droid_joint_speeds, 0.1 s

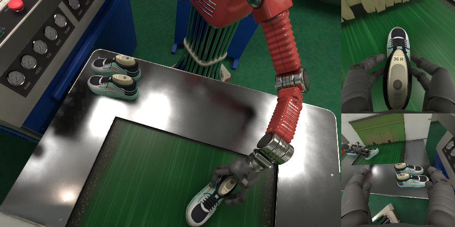R joints 60 30 -31 135 64 -81 120, 470 -14 321, 46 74 -49, 79 -59 -17, 126, tips 18 -74 147, 18 74 147, -18 74 147, -18 -74 147. L joints -6 53 39 87 -120 62 -102, 467 734 62, 67 17 -73, 25 -97 0, 55, tips 19 35 146, 18 -36 147, -18 -37 147, -18 38 146. Torso joints 321. Camera 654 645 753, -22 -33 -92, -88 48 4

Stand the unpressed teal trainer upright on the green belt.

[0.00, 0.00, 0.00, 0.00, 0.00, 0.00, 0.00, 0.00, 0.000, 0.000, 0.000, 0.000, 0.000, 0.000, 0.000, 0.000, 0.000, 0.000, 0.000, 0.000, -0.02, 0.00, 0.02, 0.03, -0.01, 0.02, 0.02, 0.54, 0.000, 0.028, 0.000, 0.000, -0.015, 0.005, 0.000, -0.026, 0.002, 0.000, 0.014, 0.010, 0.000]
